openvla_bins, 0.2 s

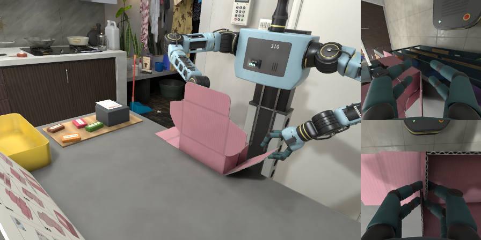R 50 65 1029, -11 95 31, 72 29 -63, 0, tips 18 -1 128, 19 12 128, -19 6 127, -19 -6 127. L 342 111 929, -58 45 67, 47 86 -18, 34, tips 19 25 131, 19 -25 131, -19 -25 131, -19 25 131. Base. Camera 1334, 8 -91 -40

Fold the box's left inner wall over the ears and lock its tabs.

128 128 128 128 128 128 0 128 128 128 128 128 128 128 128 128 128 128 128 151 140 98 145 129 146 78 128 128 128 128 128 128 128 128 128 128 128 128 128 128 128
